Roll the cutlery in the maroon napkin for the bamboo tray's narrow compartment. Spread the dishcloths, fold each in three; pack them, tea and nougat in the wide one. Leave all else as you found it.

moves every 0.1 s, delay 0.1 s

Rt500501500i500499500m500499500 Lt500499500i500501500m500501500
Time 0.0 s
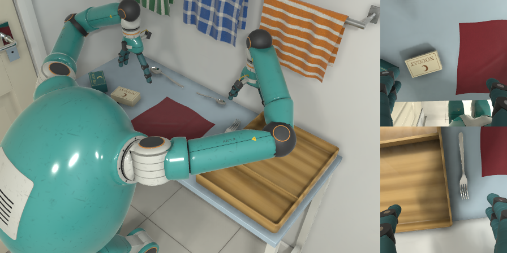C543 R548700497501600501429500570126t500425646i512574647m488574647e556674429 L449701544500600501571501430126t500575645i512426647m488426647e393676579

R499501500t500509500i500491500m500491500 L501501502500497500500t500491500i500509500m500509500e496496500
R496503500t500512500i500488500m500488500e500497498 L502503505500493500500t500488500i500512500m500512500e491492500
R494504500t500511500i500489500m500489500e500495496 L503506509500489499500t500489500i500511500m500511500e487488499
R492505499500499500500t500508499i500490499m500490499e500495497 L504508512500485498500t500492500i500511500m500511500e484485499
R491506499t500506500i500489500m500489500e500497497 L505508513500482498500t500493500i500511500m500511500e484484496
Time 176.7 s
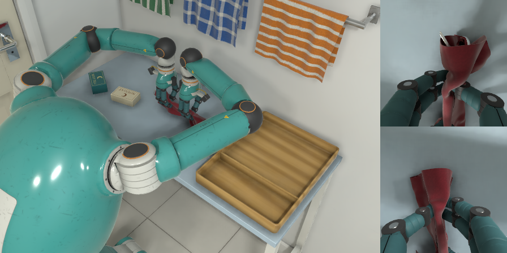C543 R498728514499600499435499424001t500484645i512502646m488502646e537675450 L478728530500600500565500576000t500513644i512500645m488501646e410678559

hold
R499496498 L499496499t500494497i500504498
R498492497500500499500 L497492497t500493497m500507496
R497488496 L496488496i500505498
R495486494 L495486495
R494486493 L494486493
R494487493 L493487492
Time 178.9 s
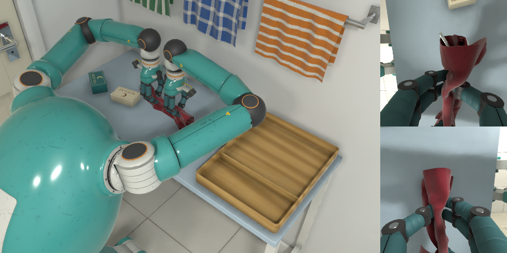C543 R487712501500600499435499424001t500484645i512502646m488502646e538666448 L467713517500600500565500576000t500513644i512500645m488501646e407670559

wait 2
R500501500 L500500500
R501503501501500500500 L500503500501500499500
R501505501502500499500 L501505500
R501505501 L501505501501500499500
R501505501502500499500 L501505501501500498500
R501505501502500499500 L501505501501500498500
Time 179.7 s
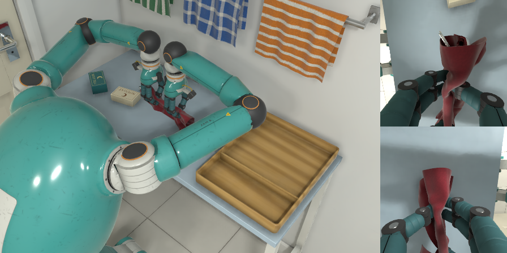C543 R487714501501600501435501424001t500484645i512502646m488502646e538667447 L467714518501600501565498576000t500513644i512500645m488501646e407671559

R501505501502500499500 L501505501502501499500
R501505501 L501505501502501499500
R501505501501500499500 L501505501501500499500
R501505502502500498500 L501505501501500499500
R501505502502500498500 L501505501502500498500
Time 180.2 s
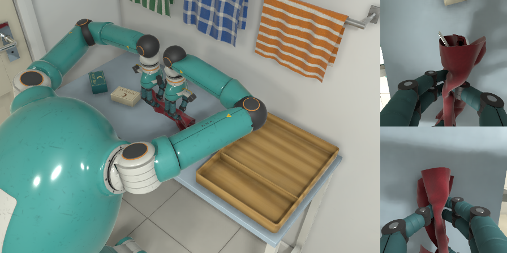C543 R488717502503600504435505424001t500484645i512502646m488502646e539668447 L468717518503600504565495576000t500513644i512500645m488501646e407672560

R501505501502500499500 L501505501
R501505501502500499500 L501504502501500499500
R502505502 L502504502502500499500
R502505502501500498500 L502505502502500498500
R502505502502500498500 L502505502502500498500
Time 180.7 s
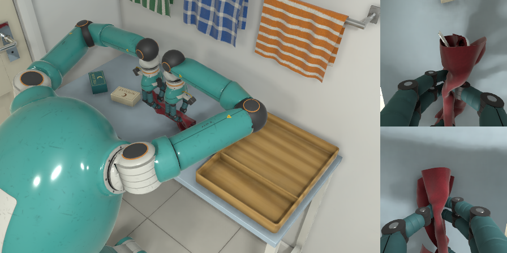C543 R489720503505600507435509424001t500484645i512502646m488502646e539670447 L468720519506600507565491576000t500513644i512500645m488501646e407673560

R501504502502500498500 L501504502502500498500
R502504502502500498500 L502504502
R502505502502500499500 L502504502502500499500
R502505502502500499500 L502504502502500498500
R502504502502500498500 L502504502502500498500
